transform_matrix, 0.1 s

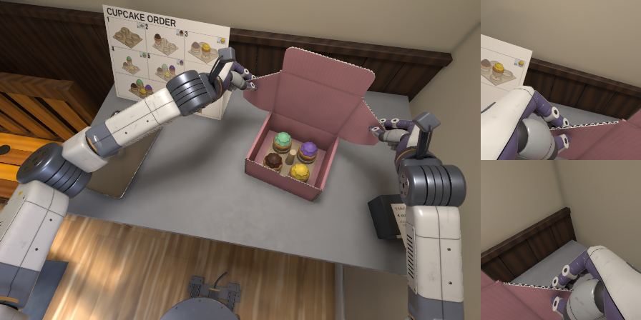R 803 -138 240, 44 65 -62, 83 -56 0, 0, tips 13 37 123, 23 48 125, 7 52 125, -10 41 57, -21 41 52. L 777 188 239, 52 -58 -62, -74 -67 0, 0, tips 13 -39 124, 23 -49 125, 6 -54 125, -10 -42 57, -22 -41 52. Base. Camera 354 -12 710, 39 22 -89, 49 -87 0
right matrix: 0.345 0.828 0.442 0.803 0.514 -0.560 0.650 -0.138 0.786 0.003 -0.619 0.240; gripper: 0.000; thumb: 0.013 0.037 0.123; index: 0.023 0.048 0.125; middle: 0.007 0.052 0.125; ring: -0.010 0.041 0.057; little: -0.021 0.041 0.052
left matrix: 0.417 -0.744 0.521 0.777 -0.462 -0.668 -0.584 0.188 0.783 0.003 -0.622 0.239; gripper: 0.000; thumb: 0.013 -0.039 0.124; index: 0.023 -0.049 0.125; middle: 0.006 -0.054 0.125; ring: -0.010 -0.042 0.057; little: -0.022 -0.041 0.052
base: 0.000 0.000 0.000

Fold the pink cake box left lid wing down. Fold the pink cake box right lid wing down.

right matrix: 0.425 0.730 0.535 0.781 0.448 -0.683 0.576 -0.115 0.786 -0.005 -0.618 0.237; thumb: 0.018 0.049 0.119; index: 0.021 0.041 0.121; middle: 0.005 0.044 0.121; ring: -0.010 0.042 0.057; little: -0.021 0.041 0.051
left matrix: 0.481 -0.631 0.608 0.758 -0.390 -0.776 -0.497 0.163 0.785 0.002 -0.619 0.238; thumb: 0.017 -0.056 0.118; index: 0.021 -0.041 0.123; middle: 0.006 -0.048 0.122; ring: -0.010 -0.043 0.056; little: -0.021 -0.041 0.052
